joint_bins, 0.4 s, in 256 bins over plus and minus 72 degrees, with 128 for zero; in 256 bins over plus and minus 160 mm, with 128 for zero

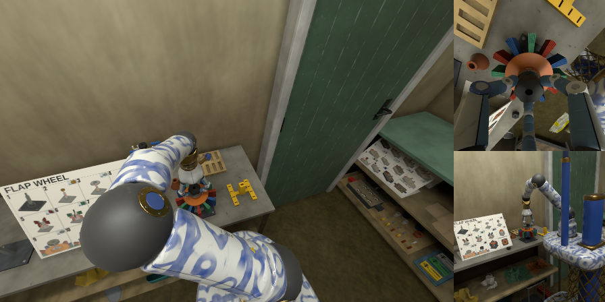R joints -80 39 -77 119 46 60 157, 417 138 145, 0 1 -100, -100 -5 0, 41, tips 0 -29 146, 24 14 145, -26 13 145. Torso joints 582. Base. Camera 17 127 748, 67 -21 -72, -30 -96 0

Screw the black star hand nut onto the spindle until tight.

132 120 137 128 119 122 94 86 128 121 130 135 132 129 121 132 129 128 128 128 128
